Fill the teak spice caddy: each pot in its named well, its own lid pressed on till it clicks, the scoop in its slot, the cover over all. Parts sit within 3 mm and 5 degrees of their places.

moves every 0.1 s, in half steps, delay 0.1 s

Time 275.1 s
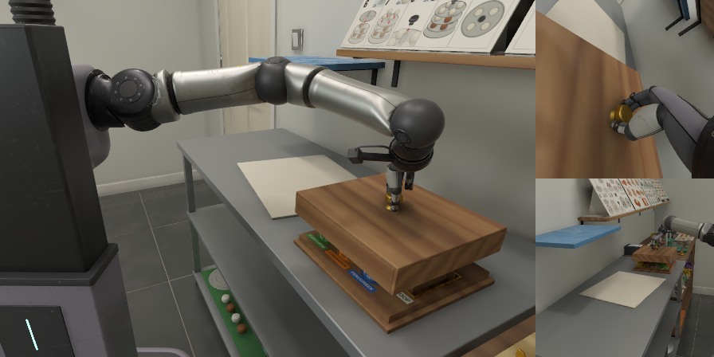C522 R559571391506600501530497595014t513526604i519554605m505551604r492536547e504519423

hold
R496498498498500498500
R498504496496500498500
R498512496
R498522498
R496528500
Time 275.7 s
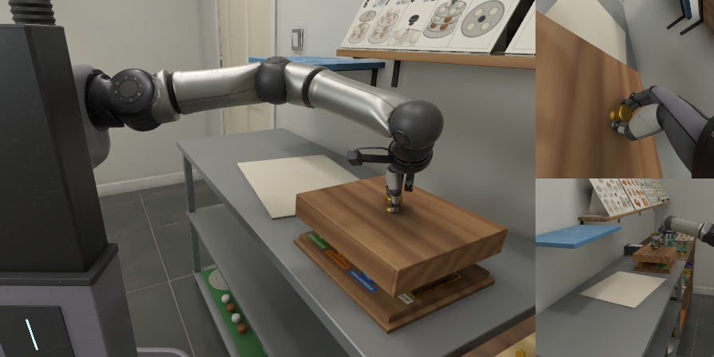C522 R559573391507600499530499595014t513526604i519554605m505551604r492536547e504520423

R496532502
R496530502
R496530502
R496520502
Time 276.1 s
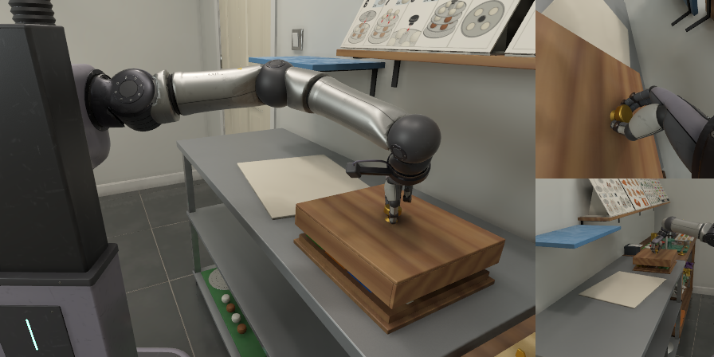C522 R559578391507600499530499595014t513526604i519554605m505551604r492536547e504521422

hold
hold
hold
Rt500517494i499488496
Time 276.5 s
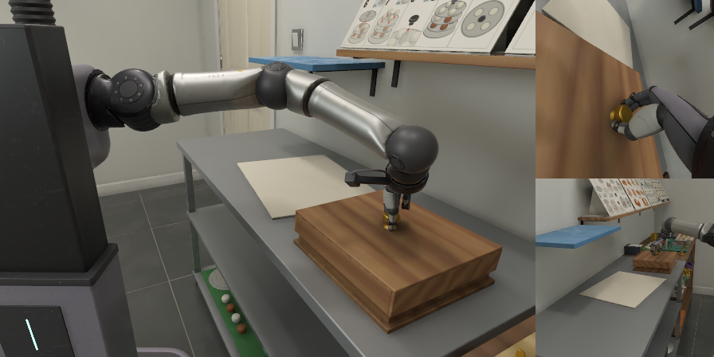C522 R559581391507600499530499595014t513526604i519554605m505551604r492536547e504522422

hold
R498494502
R498496502
R498500500500502498500
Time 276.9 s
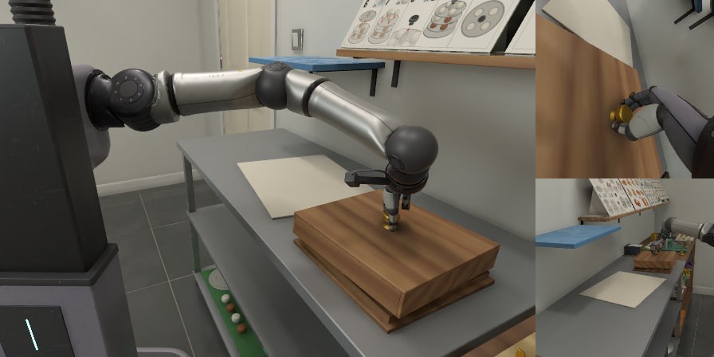C522 R559581391507600499530499595014t511526603i520554605m505551604r492536547e504522422

R498504500
R498510502
R496514502
R496518502
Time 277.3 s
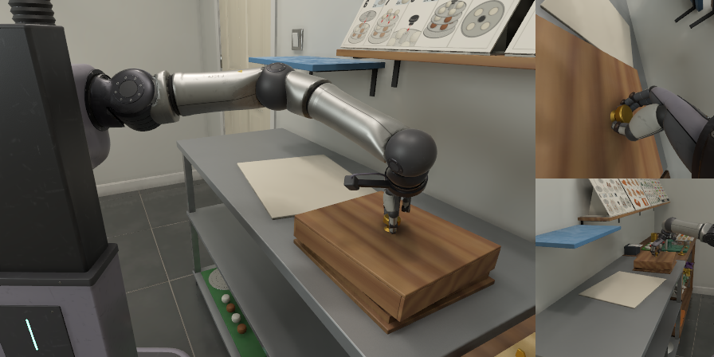C522 R559583391508600499531498595014t511526603i520553605m505551604r492536547e504522422

R496520502
R498524500
Rt503517494m500496499
R500524498500500502500t504518494i499491498m500494498
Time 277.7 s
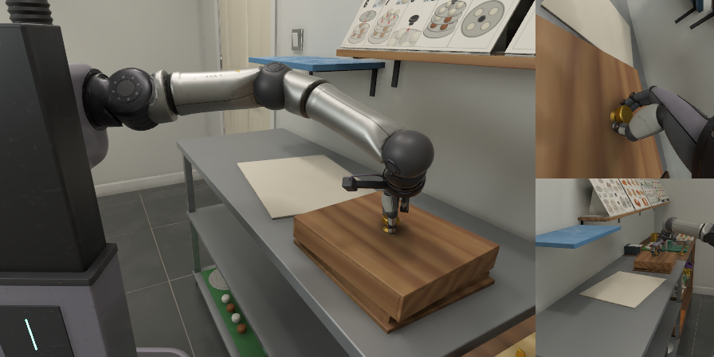C522 R559583391508600499531498595014t511526603i520553604m505551603r492536547e504522422

R500524498
hold
hold
R500514498
R500502498
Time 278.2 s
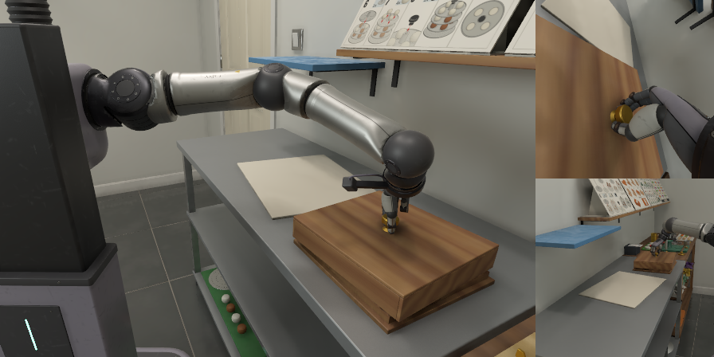C522 R559583391508600500531498595014t511526603i520553604m505551603r492536547e504523421

R500490498
R500482498
R498480500
R496480500
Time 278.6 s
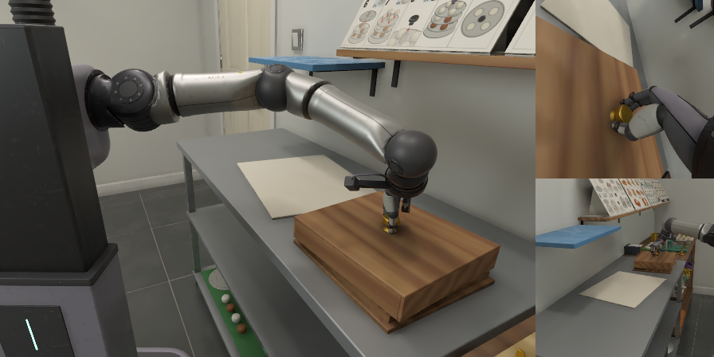C522 R559582390507600500531498595014t512526603i520554605m505551604r492536547e504522422

R494484502
hold
hold
hold
R498496502502506500500t501517494i498490497
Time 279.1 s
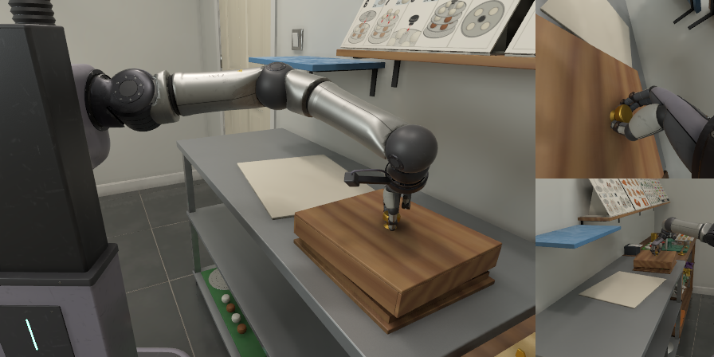C522 R559581390507600499531498595014t513526603i520554605m505551604r492536547e504522422

R498498502502510500500
hold
hold
hold
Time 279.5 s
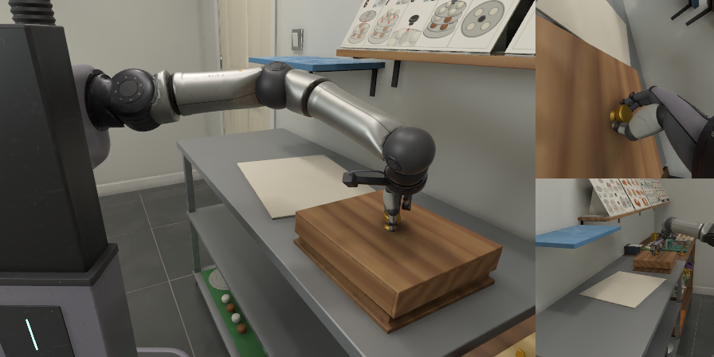C522 R559581390507600500535498594014t512526603i520554605m505551604r492536547e504521422

hold
R496496502500502498500
R496500502500504496500
R494504502
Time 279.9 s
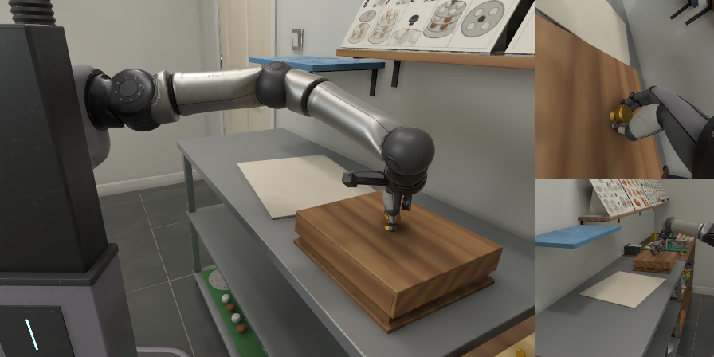C522 R559581391508600500536497593014t512526603i520554605m505551604r492536547e504521423

R496508502
R496512502
R496518502
R496516502
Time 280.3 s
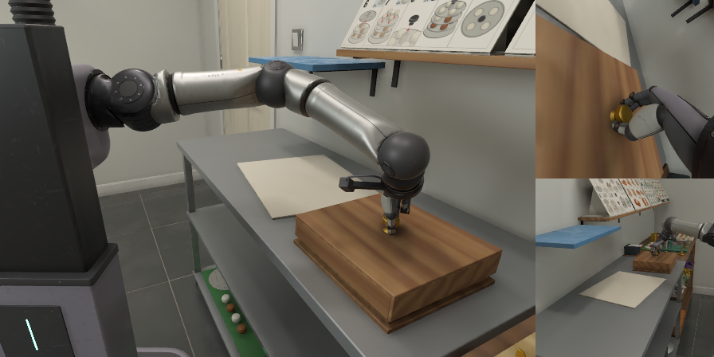C522 R559584391509600500537497593014t512526603i520554605m505551604r492536547e504521423

R498514502
hold
hold
hold
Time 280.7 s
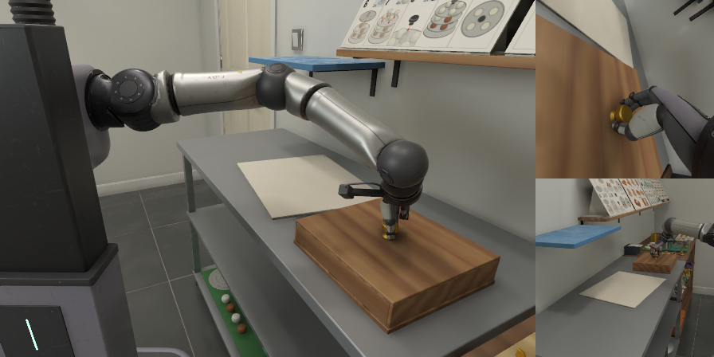C522 R559586391509600500537497593014t512526603i520554605m505551604r492536547e504522422

R496496500
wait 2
R496498500t500509498i499495499m500497499
Rt500499500i500499500m500499500
R498496502t500498500i500502500m500502500
Rt500497500i500503500m500503500
Rt500497500i500504500m500504500
Rt500492500i500508500m500509500r500499502
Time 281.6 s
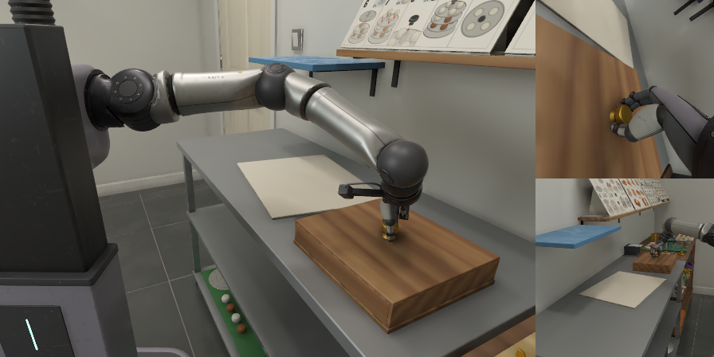C522 R559586391509600500537497593020t512523604i521557605m505555604r492536547e504522422

Rt501482500i500516500m500520500r500499504
Rt501477500i499522500m500524500r500499504
Rt501481500m500518500r500499505
Rt500489500m500509500r500499504
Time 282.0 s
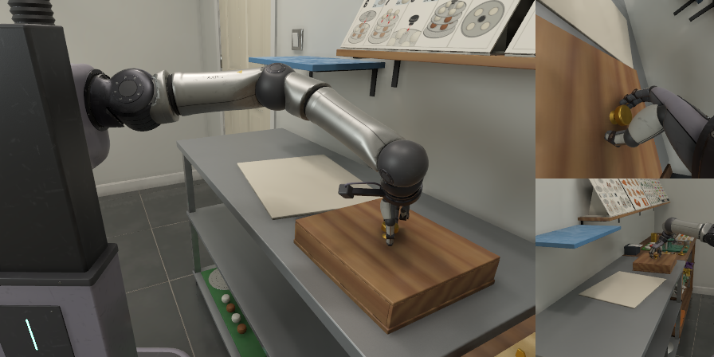C522 R559586391509600500537497593063t512502604i520578605m505577605r492535551e504522422

R496484502r500499504
R496468502r500499503
R494446504
R492434508
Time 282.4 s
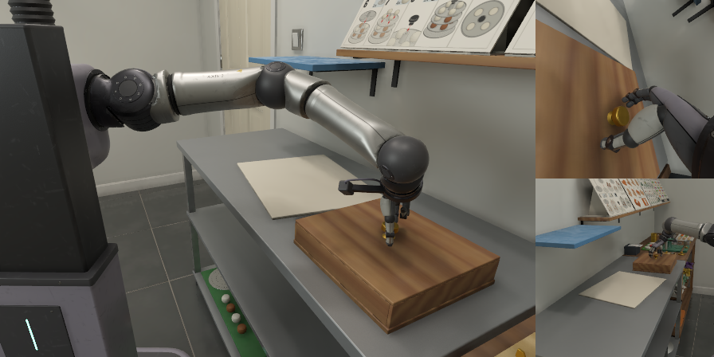C522 R559582391509600500537497593070t512498604i520581605m506580605r492534555e504521423

R481432523
R468440538
R453448556e479428561
R443454565
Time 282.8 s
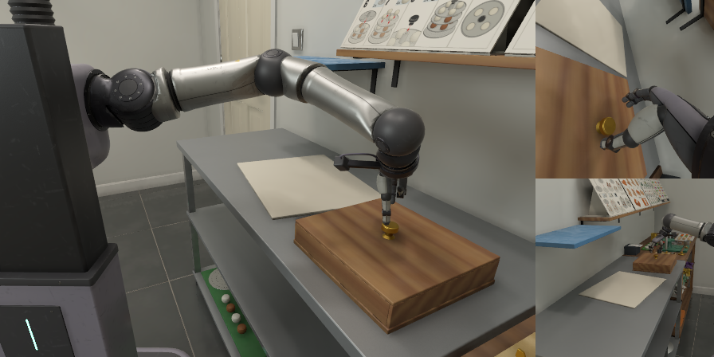C522 R555573395509600500537497593070t512498604i520581605m506580605r492534555e503513430

R447464561
R456474548
R473484529
hold
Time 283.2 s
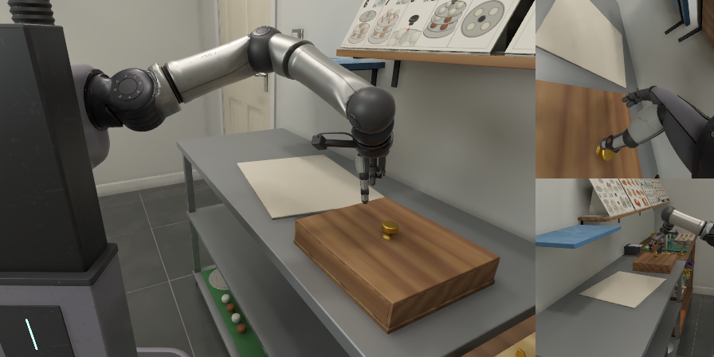C522 R548568403509600500537497593070t512498604i520581605m506580605r492534555e498504439

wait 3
R498498502
hold
hold
R500498500
hold
hold
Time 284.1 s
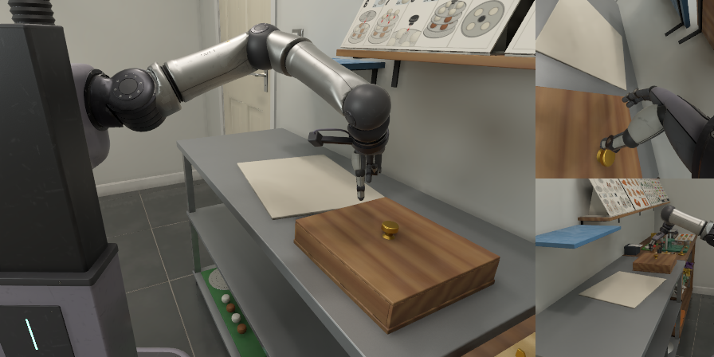C522 R548568404509600500537497593070t512498604i520581605m506580605r492534555e498504439

hold
hold
hold
hold
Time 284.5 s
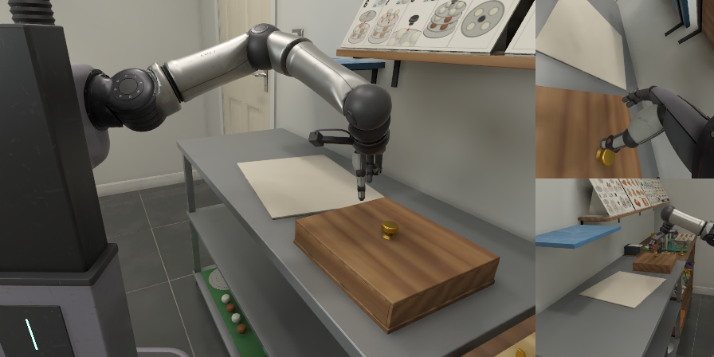C522 R548568404509600500537497593070t512498604i520581605m506580605r492534555e498504439

hold
hold
hold
hold
